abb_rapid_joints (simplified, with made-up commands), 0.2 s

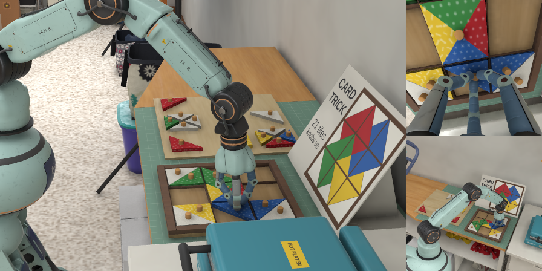R joints 31 50 75 9 47 1, 534 -316 40, 8 2 -100, 78 -62 5, 8, tips 0 -10 147, 12 6 147, -11 6 147. Torso joints 307. Base. Camera 249 -1655 842, 14 90 -42, 99 -14 2
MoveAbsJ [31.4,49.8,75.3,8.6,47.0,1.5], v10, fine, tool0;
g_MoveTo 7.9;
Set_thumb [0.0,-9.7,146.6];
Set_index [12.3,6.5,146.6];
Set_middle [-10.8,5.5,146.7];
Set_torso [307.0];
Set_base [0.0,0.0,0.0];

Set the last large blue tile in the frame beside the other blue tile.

MoveAbsJ [31.4,49.2,75.4,8.5,47.5,1.6], v30, fine, tool0;
g_MoveTo 0.0;
Set_thumb [0.0,4.0,138.2];
Set_index [-7.9,-4.1,133.9];
Set_middle [9.9,-5.8,133.2];
